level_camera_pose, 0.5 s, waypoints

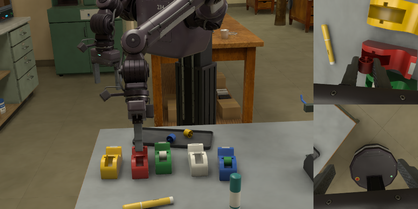R -191 405 1304, 0 100 0, -71 0 70, 110. L -68 473 932, 2 90 -44, -4 44 90, 24. Camera 554, -1 35 94, 100 4 0
R452601576500600500429500570110 L483618483502590456496544590024

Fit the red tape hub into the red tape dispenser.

L483621483502590456496544590014
